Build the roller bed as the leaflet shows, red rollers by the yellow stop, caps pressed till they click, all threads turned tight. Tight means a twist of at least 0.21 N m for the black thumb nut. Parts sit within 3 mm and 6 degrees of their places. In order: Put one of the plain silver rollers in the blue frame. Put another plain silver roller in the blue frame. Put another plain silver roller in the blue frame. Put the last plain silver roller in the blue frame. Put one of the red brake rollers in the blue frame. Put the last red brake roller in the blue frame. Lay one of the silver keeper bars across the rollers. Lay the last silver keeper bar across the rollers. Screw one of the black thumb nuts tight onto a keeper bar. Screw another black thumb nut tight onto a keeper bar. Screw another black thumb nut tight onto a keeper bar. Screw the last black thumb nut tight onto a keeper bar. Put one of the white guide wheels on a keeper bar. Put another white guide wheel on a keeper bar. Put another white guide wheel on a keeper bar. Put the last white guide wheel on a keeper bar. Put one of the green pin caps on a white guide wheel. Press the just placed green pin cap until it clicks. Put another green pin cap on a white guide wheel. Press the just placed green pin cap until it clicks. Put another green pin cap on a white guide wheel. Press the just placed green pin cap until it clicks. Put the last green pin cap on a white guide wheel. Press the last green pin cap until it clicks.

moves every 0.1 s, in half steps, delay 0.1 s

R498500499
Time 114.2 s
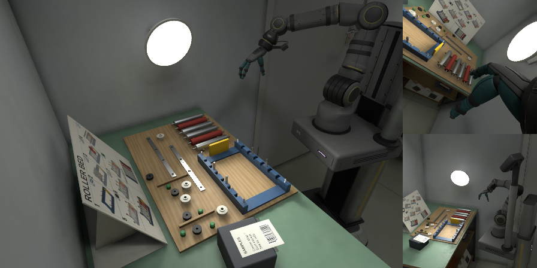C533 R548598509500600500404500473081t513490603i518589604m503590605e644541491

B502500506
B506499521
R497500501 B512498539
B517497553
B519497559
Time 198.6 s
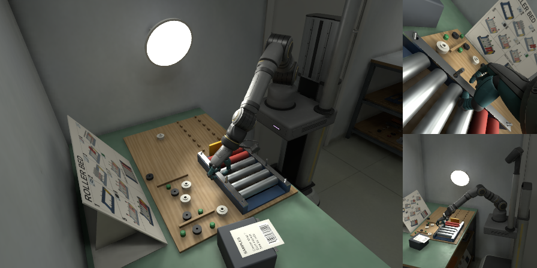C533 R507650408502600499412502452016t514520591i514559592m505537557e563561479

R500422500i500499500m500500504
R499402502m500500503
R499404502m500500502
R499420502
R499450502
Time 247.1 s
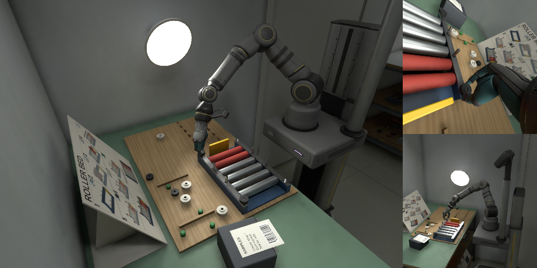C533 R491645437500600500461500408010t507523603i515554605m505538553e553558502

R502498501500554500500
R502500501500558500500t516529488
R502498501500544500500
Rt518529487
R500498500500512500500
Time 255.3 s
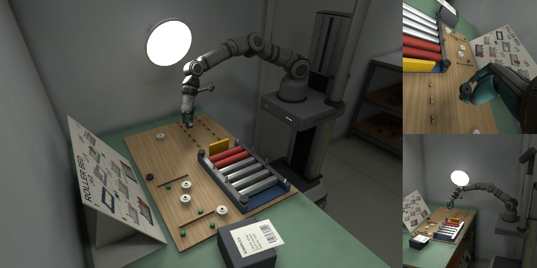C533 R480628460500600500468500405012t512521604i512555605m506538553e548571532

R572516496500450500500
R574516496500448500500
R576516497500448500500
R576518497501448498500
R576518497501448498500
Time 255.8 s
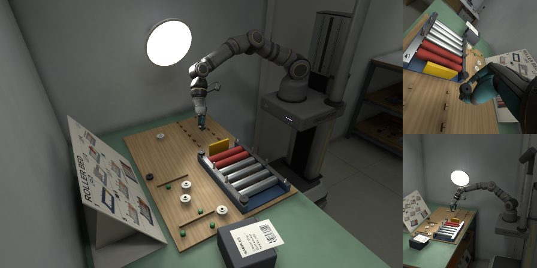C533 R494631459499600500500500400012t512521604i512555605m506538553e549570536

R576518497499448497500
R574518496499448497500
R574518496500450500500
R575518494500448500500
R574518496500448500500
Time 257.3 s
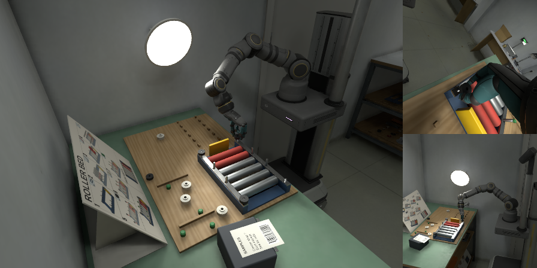C533 R528642457500600500575500434012t512521604i512555605m506538553e547573535

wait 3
R499498502
hold
hold
R501500503
R502504504
R502508504
R503510502
R502514501
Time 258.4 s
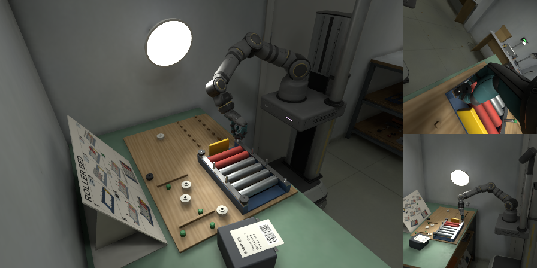C533 R528642457500600500575500434012t512521604i512555605m506538553e547573535

R500514500
R500512500
hold
hold
Rt502512497i502489497
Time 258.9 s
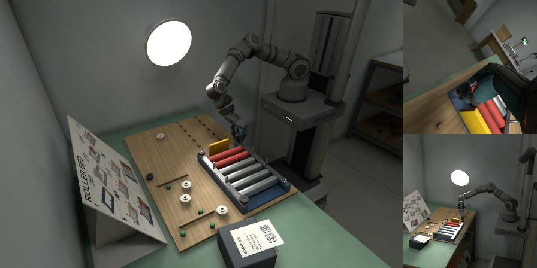C533 R528645457500600500575500434014t513520604i513555605m506538553e547574535

Rt501505499i501495499
Rt500499500i500501500
R499500502
R492500509t500499500i500502500
R483498515t500498500i500502500
R463496509t500496500i500503500
R448496500i500504500m500499504
R442498501t500498500i500501499m500500505
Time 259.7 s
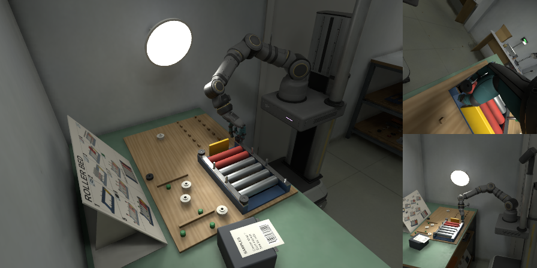C533 R526644459500600500575500434022t513517605i512565606m506537553e546574536

R450500511i501496499m500500505
R477500525m500500505
R506500535i500498500m500499504
R535498537
R556498531m500500502
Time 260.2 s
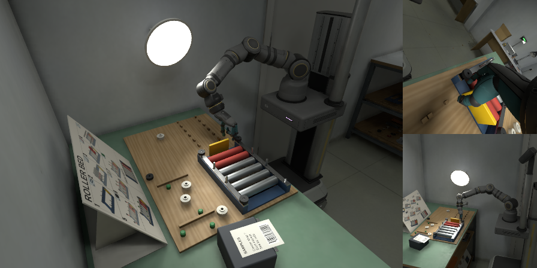C533 R519644462499600500574500433021t513516605i512562605m506536561e545577535

R566500516
R556502494i500509502
R527502472i500512502
R496500462i499511501
R465500463i499507500
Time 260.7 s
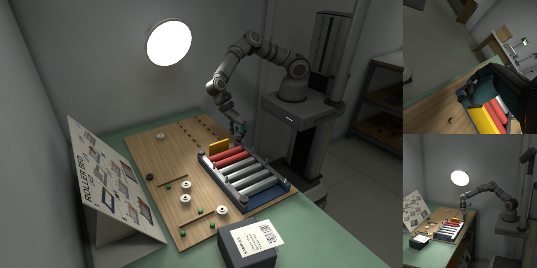C533 R528644464500600500575500433020t513516605i513561606m506537562e548571540

R446498470
R442500486
R452500505i500495500
R479500525i500494500
R508498536i500495500e499488535
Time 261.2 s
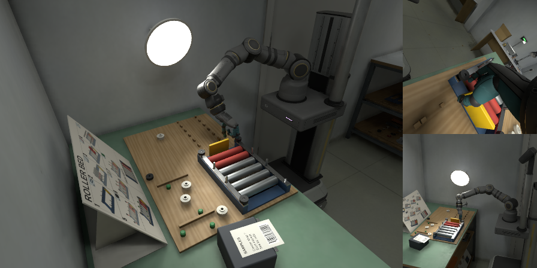C533 R520644459500600500575500434024t513516605i513568606m506537562e545578533

R535498537
R554498530
R564498515i501502500
R555500495i501508501
R528500475i500511502
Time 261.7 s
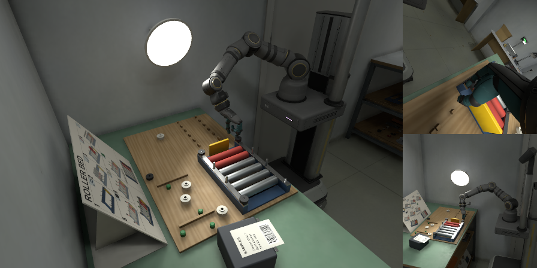C533 R526644465499600500574501433017t513516605i514554604m506537562e547573541

R496500462i499512501
R466500461i499508500
R446500470i499504500
R442500486i499500500
R451500506i499495500
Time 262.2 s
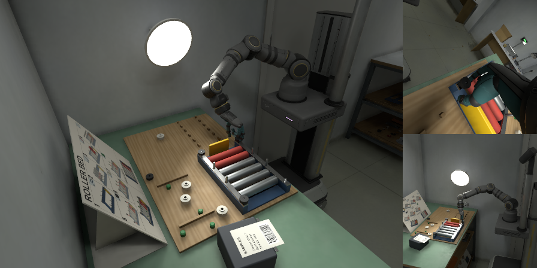C533 R524644459500600500575500434025t513516605i513571605m506537563e546575535

R479500525i500494500
R508498536i500495500
R535498537
R554498530i501497500
R564500515
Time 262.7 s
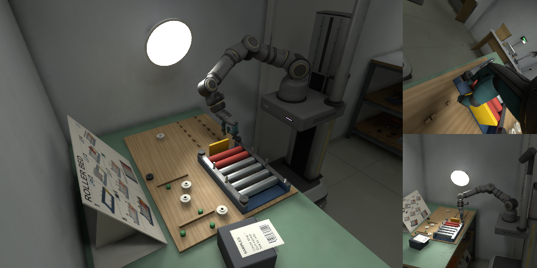C533 R521644463499600500574501433019t513515605i512558605m506537562e546576537

R555500495i501507501
R526502474i500511501
R496500462i499511501
R466500461i499508501
R446498470i498505500
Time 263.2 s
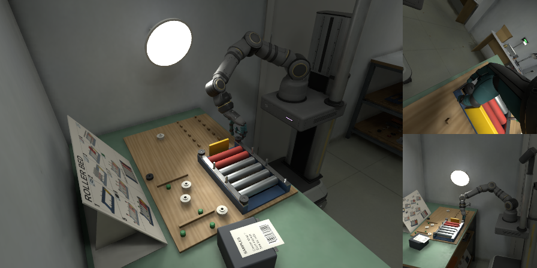C533 R527644461500600500575500434022t513516605i514565605m506537563e547572539

R442500486i498500500
R452500505i499496500
R480500523i500494500
R508500536
R534498539i501496500
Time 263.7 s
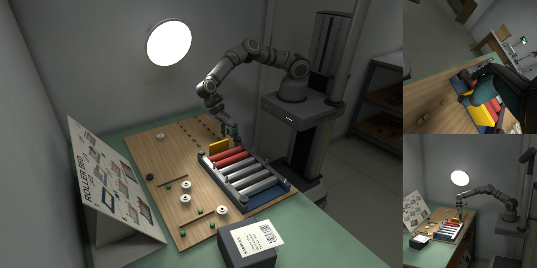C533 R519644460500600500575500434023t513515605i512565606m506537563e545578533

R553498532
R564498515i501501500
R556500494i500507501
R527502472i500511501
R496500462i499512501
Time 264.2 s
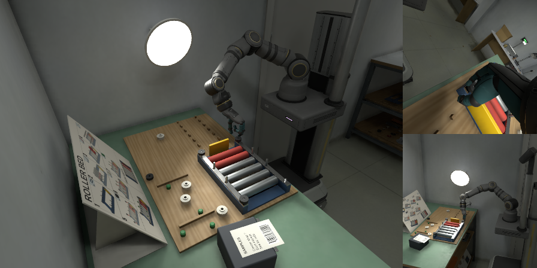C533 R528644464499600500575501433018t513516605i514556605m506537563e547572541

R466500461i499510501
R444500469i498507500
R442500486i498501500
R450500503i499496500
R470500509i500495500
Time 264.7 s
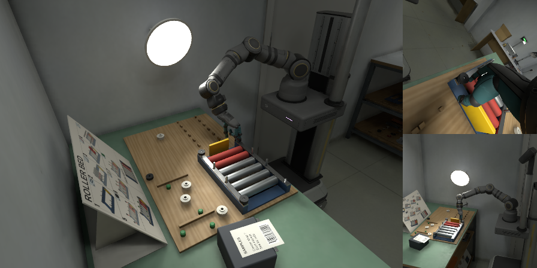C533 R521644458500600500575500434025t513516605i512569605m506537563e546577533

Ri501495500
hold
Ri500497500
hold
Ri500499500
R506498509
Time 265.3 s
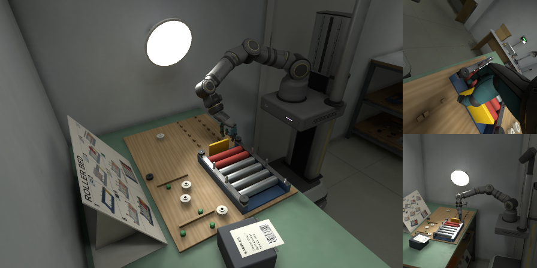C533 R518644459500600500575500434022t513515605i513563605m506537563e545578533

R515498524
R532498532
R548498533
R561500523
R567500507i500507501
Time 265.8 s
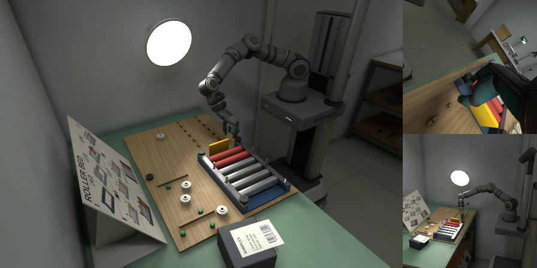C533 R522644464499600500574500433018t513516605i513555604m506537563e546575538

R546502487i500511501
R513500468i499513502
R474500462i500505500
R444500461i500499500
R434500474
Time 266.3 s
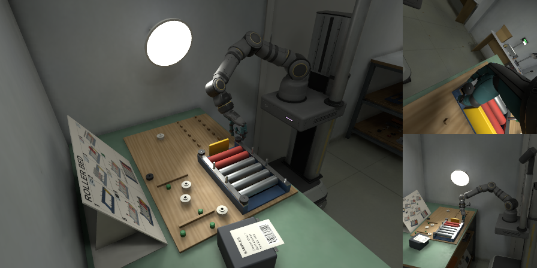C533 R527644460500600500575500434023t513516605i513567606m506537563e547572538

R435500494i499494500
R458500518i500492500
R491498537i500497500
R526498545i500500499e504474553
R553498544i500501500
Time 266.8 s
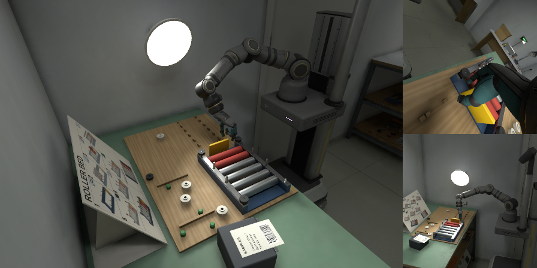C533 R518644461500600500575500433021t513515605i513562606m506537563e545578533

R566500526
R567500503i500505501
R546500480i500508501
R511500464i499507501
R474500459i500501500
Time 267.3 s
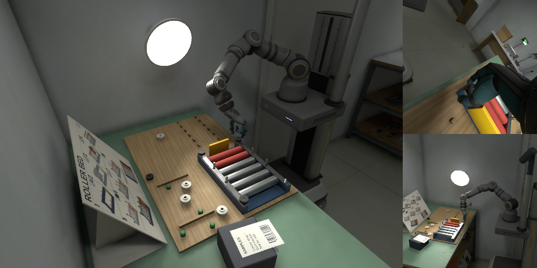C533 R529644464499600500575501433021t513516605i513563605m506537563e548571541

R444500461
R434498474
R432500492i499494499
R455500518
R489500538
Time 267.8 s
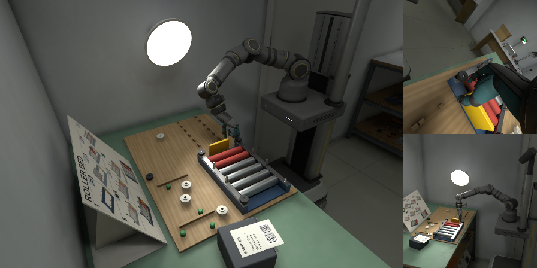C533 R519644458500600500575500434022t513516605i513563605m506537563e545578533

R525498547i499500500
R554498545500500500500i500501500
R566498526
R570500502
R545500479i500507502
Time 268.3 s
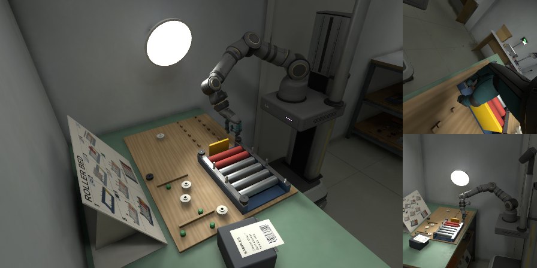C533 R525644466500600500575500433019t513516605i513557604m506537563e547573540

R509500463i500503501
R474500459
R444500461
R433500475
R432500494i499495499
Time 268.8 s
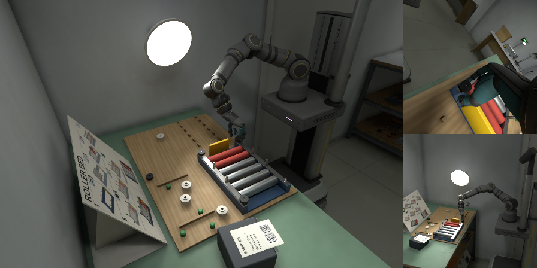C533 R525644459500600500575500434024t513516605i514568606m506537563e546574536

R456500519i499492499
R489498538i500497500
R525498547i499500500
R554498542i500501500
R566500526
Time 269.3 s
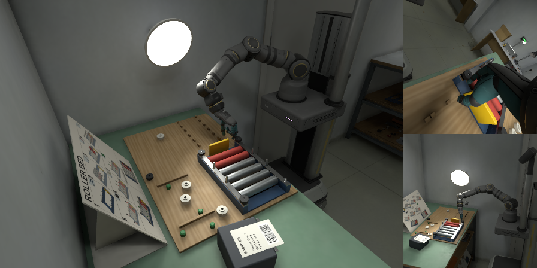C533 R520644463500600500575500433021t513516605i512561605m506537563e545577535

R570500502
R546500480i500507501
R509500463
R490502460
R489504462i500500501
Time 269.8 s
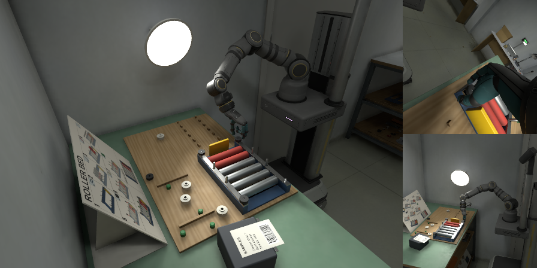C533 R528644462500600500575500434022t513516605i513563605m506537563e548571540

R500506471i500499500
hold
R503502492
hold
hold
